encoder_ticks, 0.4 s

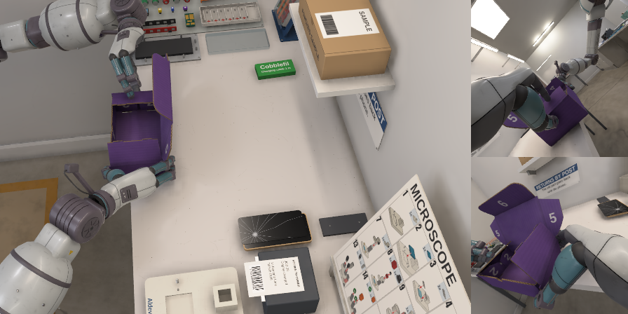R joints 69 35 -41 109 49 -46 68, 778 16 35, 4 82 -57, 100 -2 3, 119, tips 21 -18 148, 29 138 148, 6 128 155. L joints 73 39 -20 77 125 -84 -87, 778 231 77, 15 -72 -68, 19 70 -69, 25, tips 21 -26 153, 22 -89 155, 9 -54 93. Torso joints 327. Base. Camera 893 -789 1132, 9 59 -81, 99 -15 0
2834,2447,1580,3283,2601,1530,2823,119,21,-18,148,29,138,148,6,128,155,2875,2487,1820,2927,3472,1087,1055,25,21,-26,153,22,-89,155,9,-54,93,327,0,0,2048

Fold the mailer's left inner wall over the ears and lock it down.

2836,2447,1579,3281,2603,1527,2823,116,20,-15,149,29,135,149,6,119,156,2889,2521,1784,2990,3388,1130,1121,16,22,-33,152,23,-82,154,9,-54,91,327,0,0,2048
